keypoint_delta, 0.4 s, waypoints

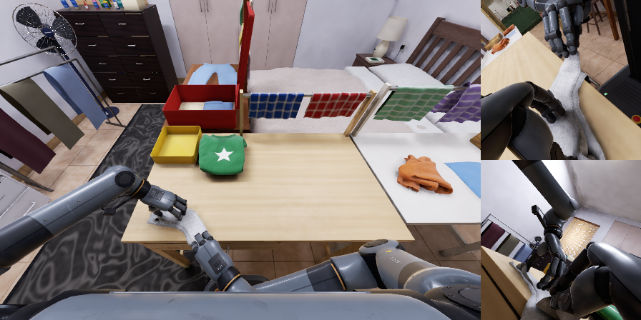R -136 572 131, -50 68 54, -42 -73 53, 0, tips 15 38 124, 24 50 125, 6 51 125, -13 48 121. L -262 600 238, -1 100 -5, -100 -1 9, 61, tips 17 -8 123, 27 -85 125, 6 -86 124, -16 -86 121. Base. Head 0 50. Camera 1400, 0 77 64, 100 0 0

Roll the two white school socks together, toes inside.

R494507508504505494500499499t507539480i498478489m500488494r500500500 L491501511494500501503501500t500499500i500501500m500500500r500500500
